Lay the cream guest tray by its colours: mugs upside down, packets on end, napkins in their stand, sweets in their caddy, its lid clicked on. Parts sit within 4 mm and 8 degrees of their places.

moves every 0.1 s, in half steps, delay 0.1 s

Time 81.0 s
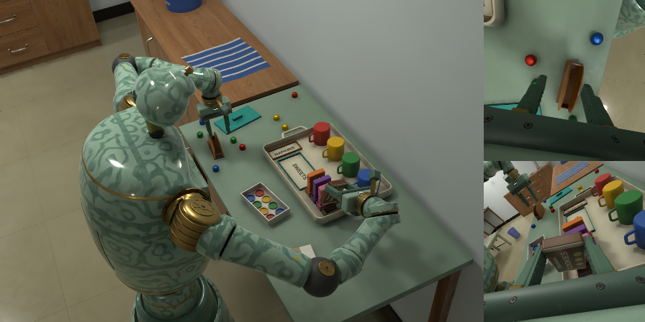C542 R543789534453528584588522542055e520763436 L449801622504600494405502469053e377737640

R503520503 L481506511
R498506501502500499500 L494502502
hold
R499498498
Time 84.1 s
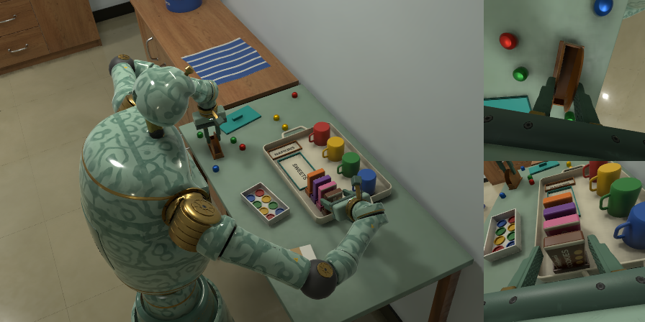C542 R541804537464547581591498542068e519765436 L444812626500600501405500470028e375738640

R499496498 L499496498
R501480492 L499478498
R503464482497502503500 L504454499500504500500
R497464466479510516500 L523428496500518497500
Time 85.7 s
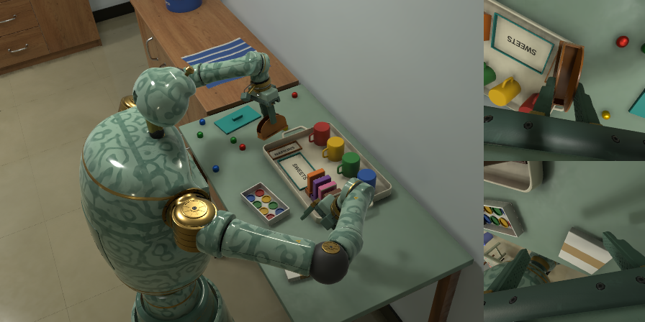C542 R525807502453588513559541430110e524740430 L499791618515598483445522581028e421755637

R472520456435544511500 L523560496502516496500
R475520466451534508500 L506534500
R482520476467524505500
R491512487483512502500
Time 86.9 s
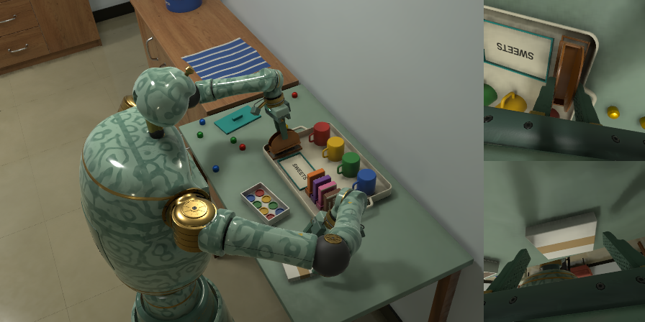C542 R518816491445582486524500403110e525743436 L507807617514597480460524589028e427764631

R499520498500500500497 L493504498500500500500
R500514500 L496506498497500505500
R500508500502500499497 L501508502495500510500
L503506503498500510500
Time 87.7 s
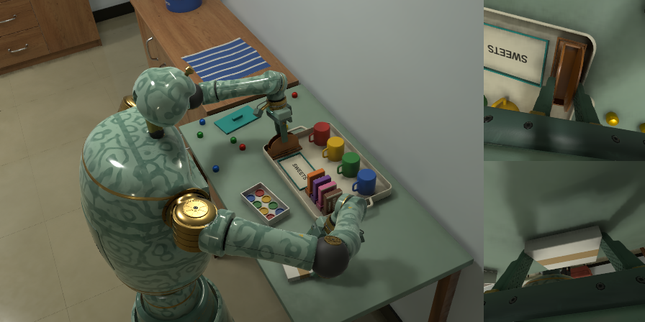C542 R518821491445582486524500403099e525745437 L506810618507598482458520589028e431764629

L504504489525500510500
L503502492518500508500
L502502496510500505500
hold
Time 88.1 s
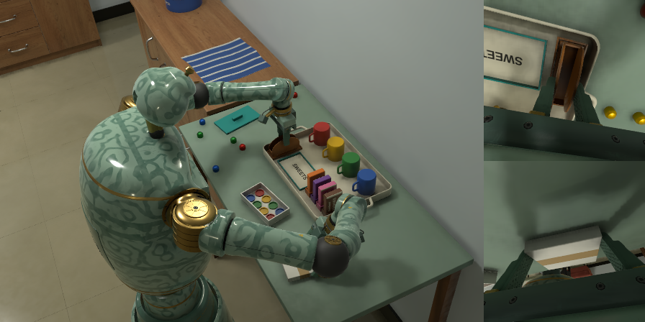C542 R518821491445582486525500403099e525745437 L507811616500600498457501590028e436762627

hold
hold
hold
L497500500501500502514
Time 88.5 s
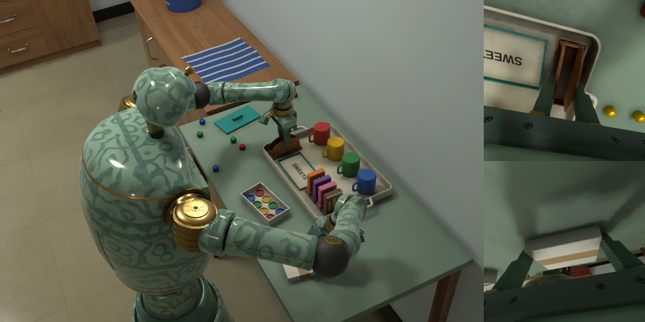C542 R518821491445582486524500403099e525745437 L508811616499600500458500591028e437762627

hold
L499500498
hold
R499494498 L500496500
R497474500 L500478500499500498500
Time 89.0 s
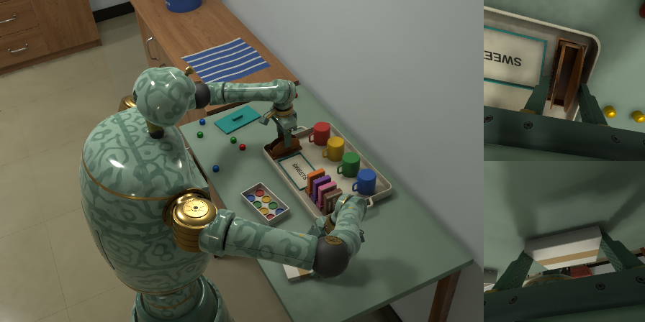C542 R518821491445582486524500403099e525745437 L507811616498600500458499591042e437762627

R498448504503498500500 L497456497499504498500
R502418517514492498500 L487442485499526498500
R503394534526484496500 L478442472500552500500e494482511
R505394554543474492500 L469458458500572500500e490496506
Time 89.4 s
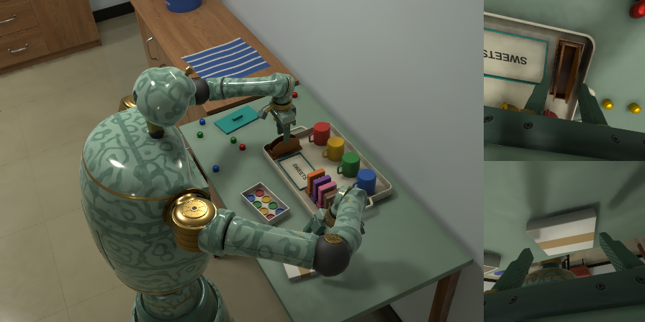C542 R518811492446583489527504404100e525740435 L507803615499600499465500594042e437758629

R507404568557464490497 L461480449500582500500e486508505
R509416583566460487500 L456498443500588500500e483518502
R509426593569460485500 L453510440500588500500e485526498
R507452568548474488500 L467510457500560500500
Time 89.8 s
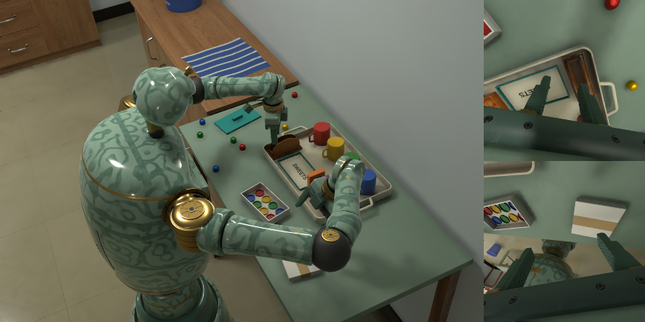C542 R520790507453588510550536421095e525733433 L499798604500600500522500597042e433759630

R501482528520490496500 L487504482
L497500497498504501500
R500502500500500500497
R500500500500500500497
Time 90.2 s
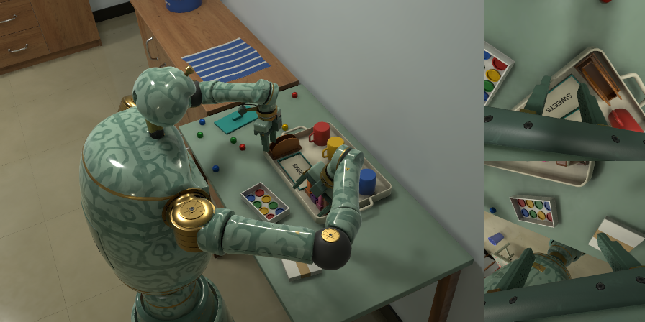C542 R521784516455586523561548438095e525733434 L495800599500600500548500588042e432762630

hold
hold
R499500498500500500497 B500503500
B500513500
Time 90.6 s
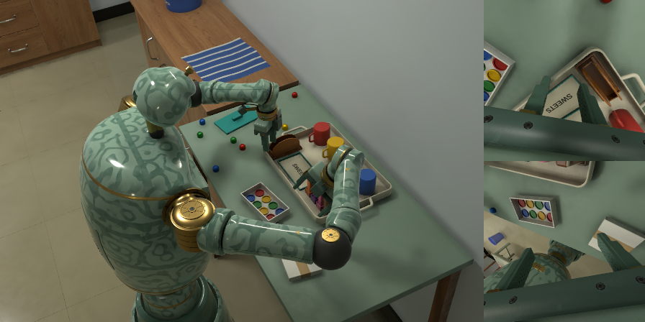C542 R521784516455586523561548438094e526734434 L495800599499600500548500588042e432762630

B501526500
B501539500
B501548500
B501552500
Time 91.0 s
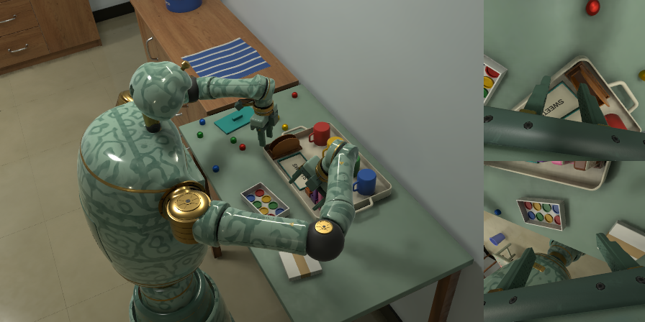C542 R517784525455586523561549438092e521734443 L491799608499600500548500588042e428762639

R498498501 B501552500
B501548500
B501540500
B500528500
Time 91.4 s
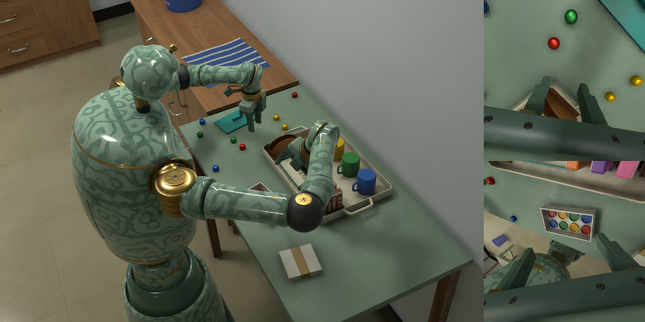C542 R508784545455586523561548438092e512734463 L482800628499600500548501588042e419762659

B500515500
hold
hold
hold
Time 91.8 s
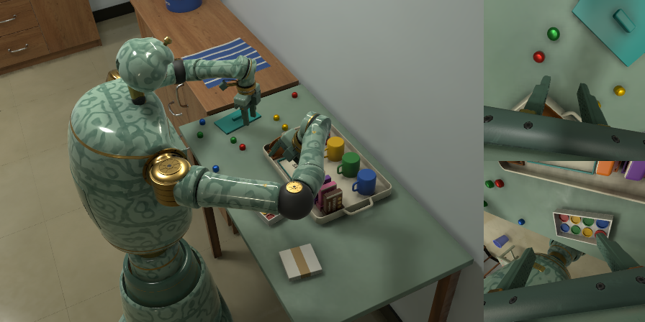C542 R504784553455587523562548438092e509734470 L478800636500600500548501588042e416762666

hold
R499500496500500500518 L497502500500498500500
R505510475496502501500 L491512487500490500500
R512522450489506502500 L482526473500478500500
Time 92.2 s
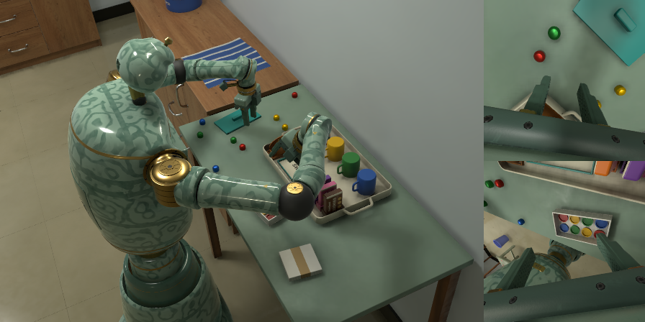C542 R504784552455586523562548438106e509734470 L479800635499600500547500588042e416762666

R520536419477514504500 L471542461502462499500
R526546393467520505500 L466554452502452499500
R528548380463520506500 L472550458500458500500
R528550380463520509500 L482536473500472500500
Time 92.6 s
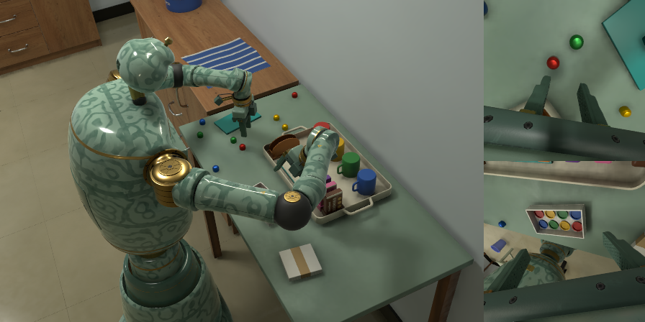C542 R508791536455588514554540426110e506734462 L473808628500600501523499597042e413766665

R528552383463520509500 L492518488
R528552383461520507500
R525552385460522506500 L500498500500500500500
R523552392460522506500 L498498501
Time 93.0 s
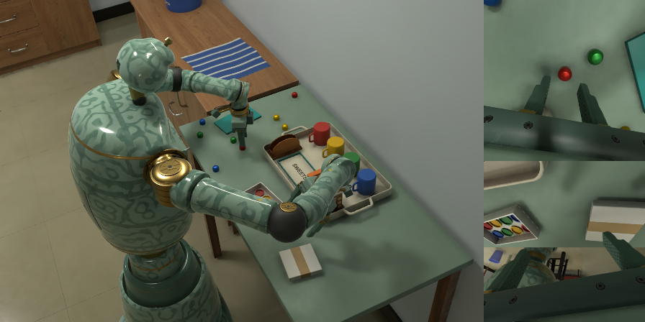C542 R514802510450586498539520410110e503735455 L471814624500600501511499599042e412768664

R517546419470516505500
R512536450481508503500
R505520475490502501500
hold
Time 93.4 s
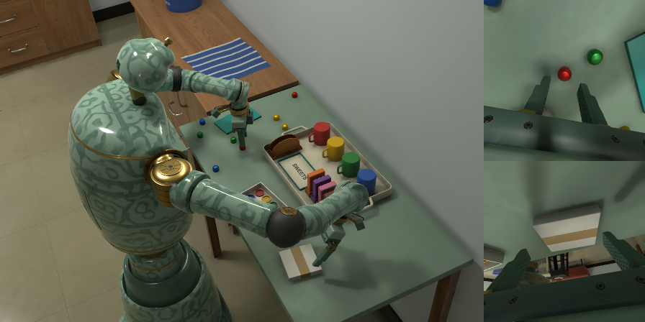C542 R518812493445582486527501404110e502737454 L471813624500600501511499599042e412768665

hold
hold
hold
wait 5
R497508500 L500510500500500500497
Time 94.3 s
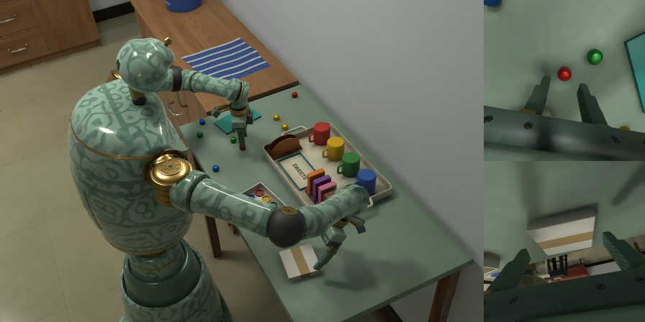C542 R518813492445582484527500404110e502737454 L471813624500600501511499599042e412768665

R496518498500502500500 L500520500500500500496e492520491
R496524498 L500524500
R499526498500500500497 L500526500500500500497
R499524498500500500500 L500524500
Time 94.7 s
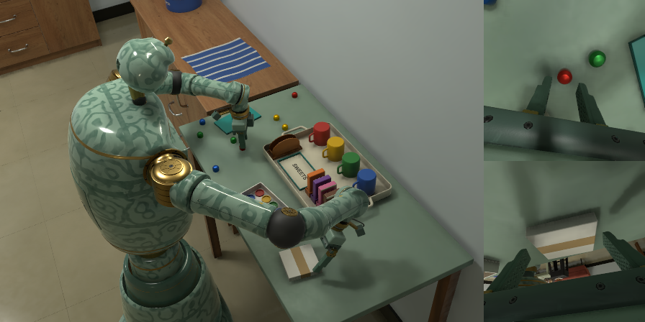C542 R518816491445582485526500404110e502739454 L471817625500600501511499599038e411771663

R499520498 L500520500499500498497
R500512500 L499512498
R498508501 L499508498500500500497
hold
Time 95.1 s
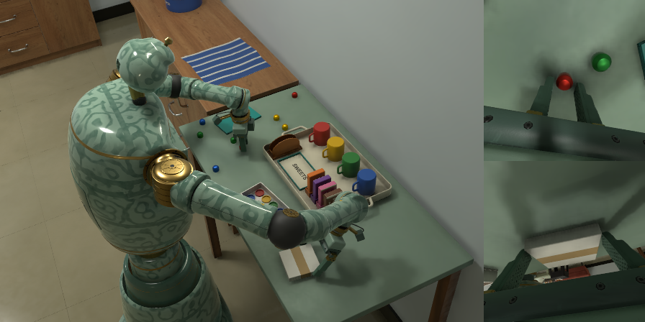C542 R518820491445582485526500404107e503741455 L471821625500600500511500599032e410774662

hold
R499498498500500500497
L500498500500500500497
R500498500500500500497 L500498500500500500496
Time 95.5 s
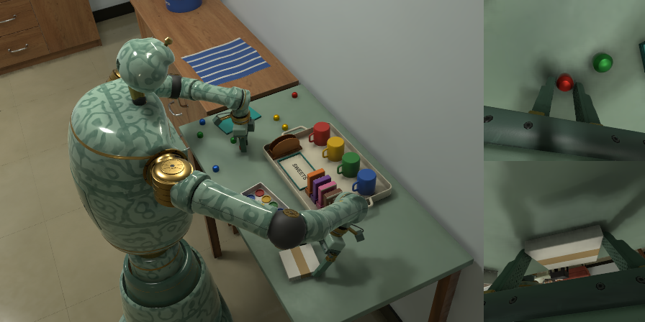C542 R518821491445582485526500404104e503741456 L471822624500600501511499599029e410774662

L500500500500500500497
R500500500500500500497
L497500500500500500497
hold
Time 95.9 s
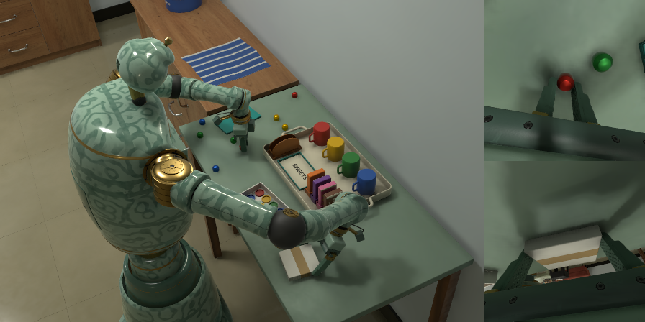C542 R518821491445582485526500404099e503741456 L471822624500600501511499599024e410774662

R499500498500500500497
L500500500
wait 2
R498476501 L499480498500502500500
R498446507503498497500 L499462493500508500500
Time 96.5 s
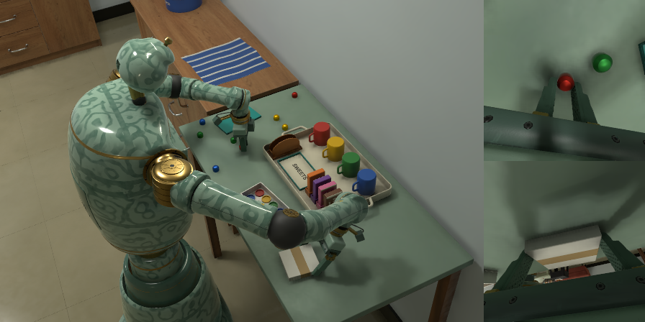C542 R518821491445582485526500404098e503741456 L471822625500600501511500599023e410774662

R498418525513492494500 L502458472500534500500
R498402549523486490500 L505462448500562500500e539496484
R499408575538476486500e491462484 L509468431500578500500e547504472
R498422595551468479500 L509474423500582500500e553504464
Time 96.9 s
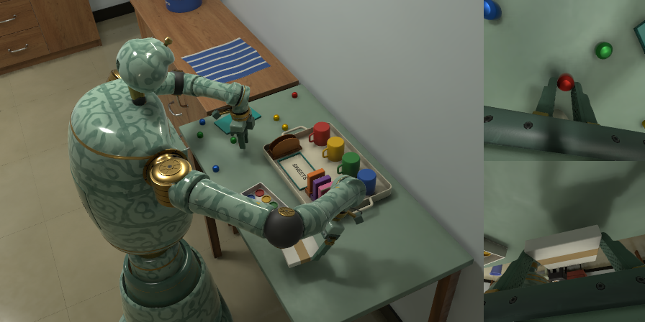C542 R518805497450586490532507405098e501734451 L472814618500600500535500594023e415771661

R497436609557466477500 L509478416500582500500e557504458
R496448617557466477500 L509482413500580500500e556506451
R496458626557466477500 L509486413500580500500e553508445
R493464628555466478500 L510488417500580500500e549510441
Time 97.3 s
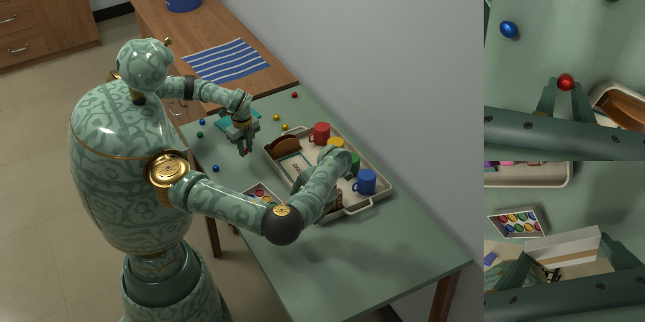C542 R517791520464592514557533425098e501731451 L474809601499600501583500556023e427772652

R491468633554468477500 L508494421499580498500e546502446
R492472634554468477500 L508498430499574498500
R492478634555468478500 L505504448500556500500
R491482635554468480500 L502508463500538500500e515506471
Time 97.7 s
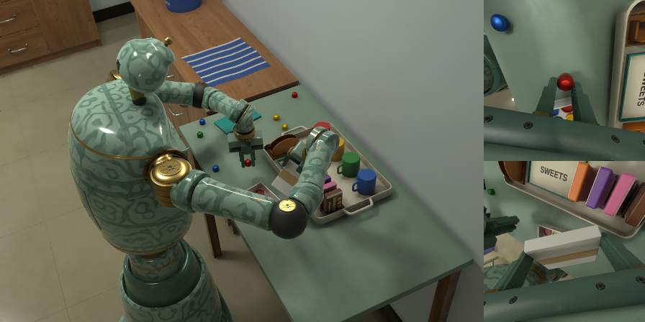C542 R516784548473587541579545458098e505734458 L476808584500600501600500501023e437773641

R490484634555468478500 L501506480499518498500
R490488634557468477500
R488492630558466476500
R489496627560464474500 L497500500500500500500
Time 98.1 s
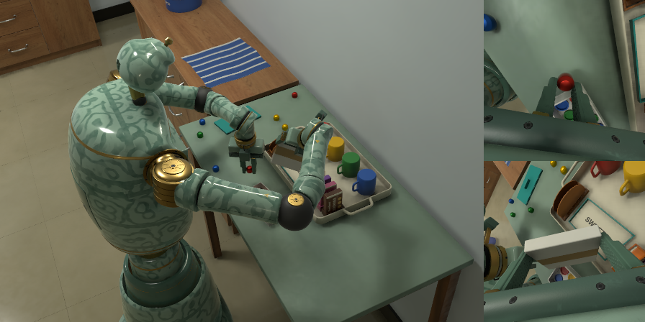C542 R514781576472570566592539497098e509743471 L477809579500600501599500483023e439774637

R487502622563466474500
R488506614561468476500
R490514591545476482500 L500498500
R493520562528486489500
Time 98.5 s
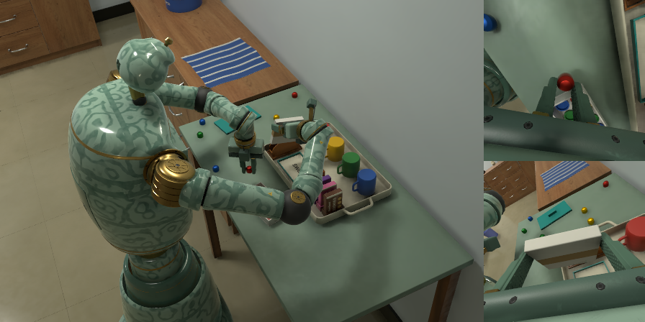C542 R511780602462543582592514535098e508758489 L477810579500600501599500483023e439774637

R495516531513494494500
R498508510
hold
hold
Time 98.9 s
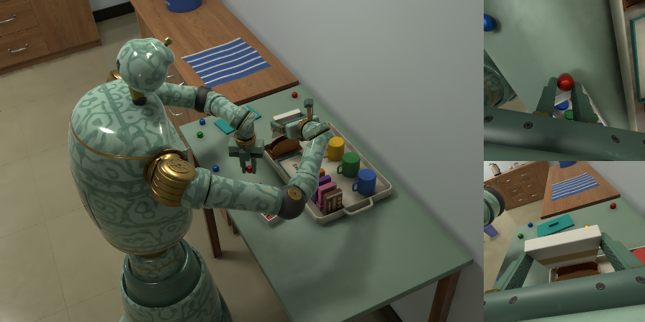C542 R510783611458535584590505543098e506764498 L477809579500600501599500483023e439774637

hold
hold
R497508500
R497516500503500500500
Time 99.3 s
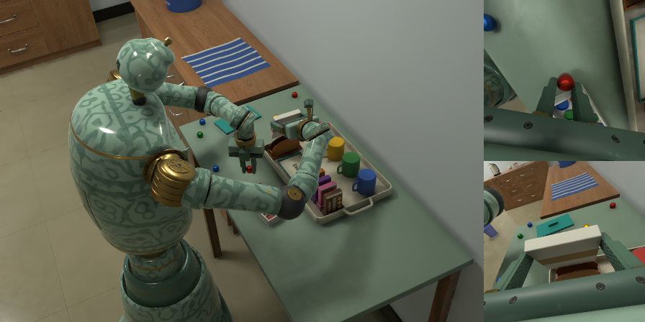C542 R510783611458535584590505543098e505764498 L477809579500600501599500483023e439774637

R497520500
R499516498
R500510497
R502506496
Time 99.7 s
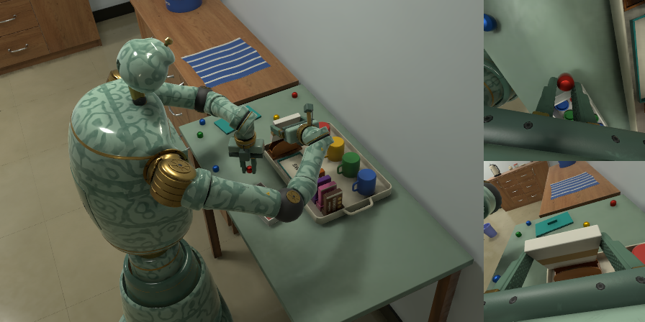C542 R510788610458534584590504543098e504766498 L477809579500600501599500483023e439774637

R502504496497500500500
R500504497494500500500
R494506508485500492500
R489510518475498487500
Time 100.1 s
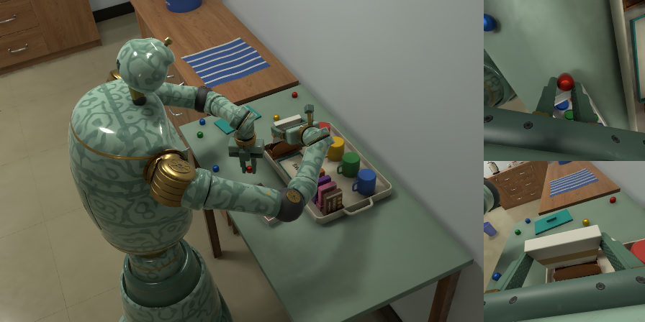C542 R511789610459538583590505543098e505766498 L477809579500600501599500483023e439774637

R490516522473500487500
R492526518475500490500
R492530512483500493500
R495528507490500495500
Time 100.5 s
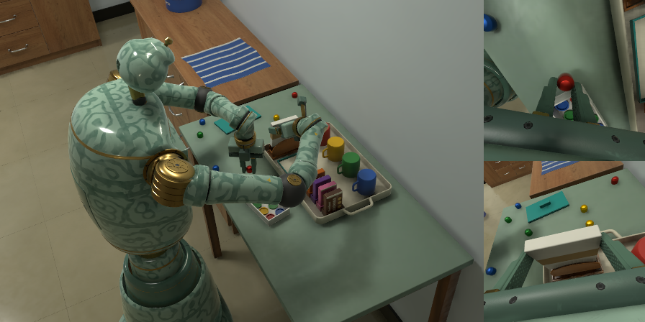C542 R509793614462555574590505542098e507759504 L477809579500600501599500483023e439774637

R501522504
R505514503
R499516498503500495500
R493520495505500490500
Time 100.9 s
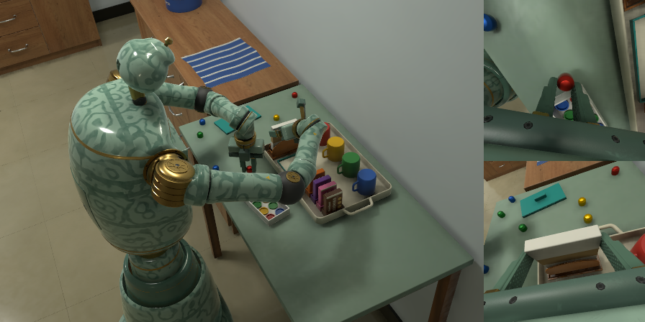C542 R509798615463558573591504542098e506759507 L477809579500600501599500483023e439774637

R490518495505500490500
R493512498503500495500
R496506498
hold
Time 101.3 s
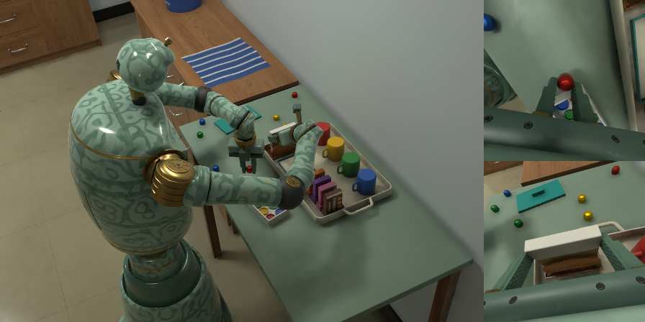C542 R508802614466558574591498542098e506762505 L477809579500600501599500483023e439774637

hold
R499500498502500499510
hold
R500498500500500500500
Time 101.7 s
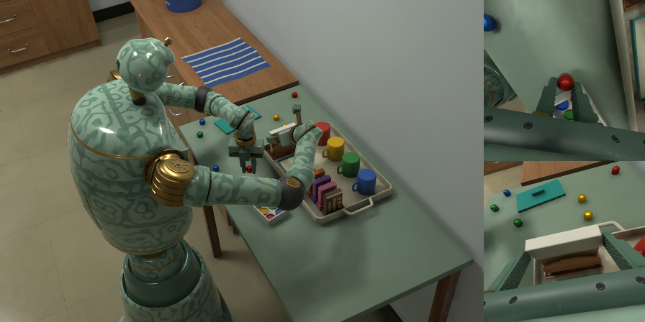C542 R508802614467557575591498542108e506762504 L477809579500600501599500483023e439774637

hold
R499490498 L503500492
R500478494 L510502475
R504460489 L519502454
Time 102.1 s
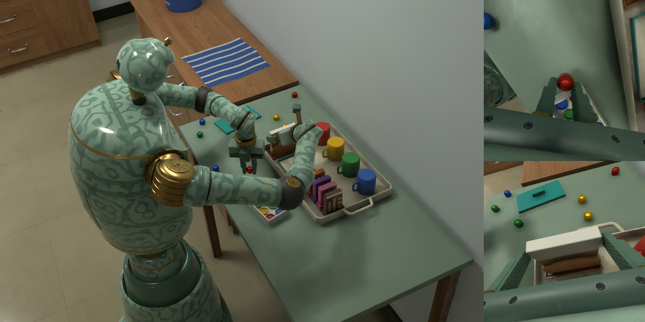C542 R508801614467557575591498542108e506762504 L478810578500600501599500483023e439774636

R505444488 L530504434
R503444492500500500497 L531508435e523508432
R500458497 L522512452
R498476501500500500497 L512510474
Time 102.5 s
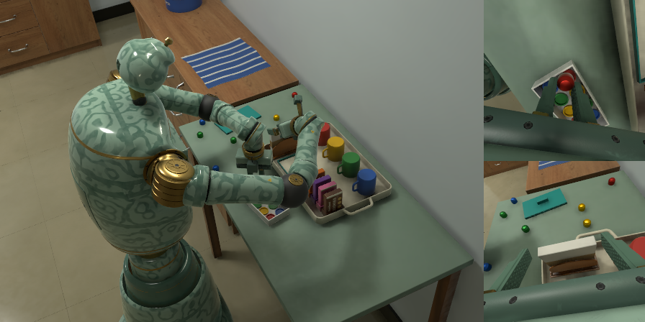C542 R509790612467557575591498542105e508756502 L483811565499600501599501483023e445774624

R498490501 L504506489
R500496500500500500497
R499498498
R497500500500500500497 L498498501
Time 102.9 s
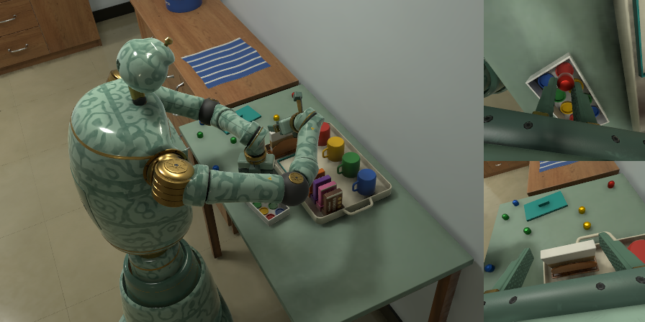C542 R509788612467558575591498542099e509755501 L484813563500600501599501483023e445775620

hold
R500500500500500500497
hold
R500498500500500500497
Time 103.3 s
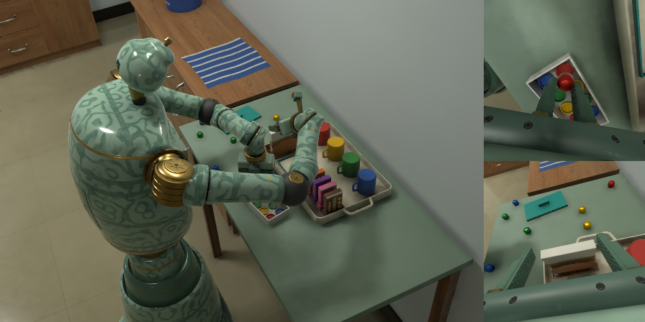C542 R509788612467558575591498542093e508755501 L484812563500600501599500483023e445775620

hold
R497498500500500500497
hold
R500500500500500500497
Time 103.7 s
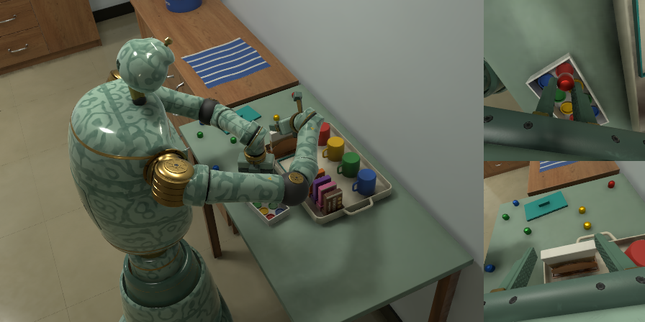C542 R508788612467558575591498542087e509755501 L484812563500600501599500483023e445775620

hold
R499498498500500500497
hold
R500498500500500500497
